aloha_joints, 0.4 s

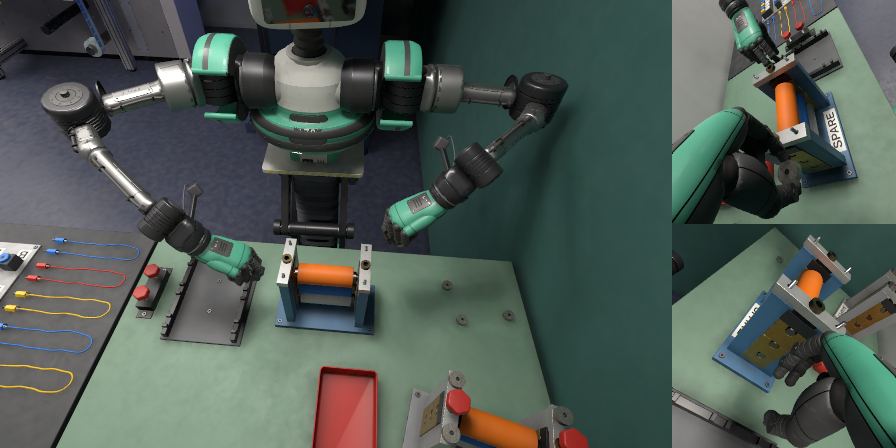R joints 95 62 -103 115 113 -53 -47, 387 -127 171, 0 -1 -100, 2 100 -1, 34, tips 15 22 124, 24 71 125, 6 71 125, -10 40 66, -21 39 60. L joints 98 90 -90 131 115 -64 -39, 331 217 260, 2 0 -100, -26 97 0, 10, tips 15 -29 124, 15 -64 125, 7 -44 63, -10 -43 56, -22 -42 51. Torso joints 360. Base. Camera 775 98 849, -62 -3 -78, -6 100 1
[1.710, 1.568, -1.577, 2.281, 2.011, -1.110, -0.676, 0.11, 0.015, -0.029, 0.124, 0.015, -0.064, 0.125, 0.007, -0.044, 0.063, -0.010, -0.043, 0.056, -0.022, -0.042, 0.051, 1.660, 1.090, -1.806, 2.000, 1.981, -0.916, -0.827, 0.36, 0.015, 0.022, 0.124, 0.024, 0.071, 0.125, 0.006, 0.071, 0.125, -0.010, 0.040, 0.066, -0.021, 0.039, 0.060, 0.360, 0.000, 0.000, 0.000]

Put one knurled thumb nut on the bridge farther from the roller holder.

[1.761, 1.313, -1.651, 2.207, 2.081, -1.107, -0.798, 0.00, 0.016, -0.039, 0.121, 0.016, -0.055, 0.122, 0.006, -0.045, 0.063, -0.010, -0.043, 0.056, -0.021, -0.042, 0.051, 1.631, 1.091, -1.779, 1.998, 1.968, -0.922, -0.824, 0.36, 0.015, 0.021, 0.124, 0.024, 0.071, 0.125, 0.006, 0.071, 0.125, -0.010, 0.041, 0.066, -0.021, 0.039, 0.060, 0.362, 0.000, 0.000, 0.000]
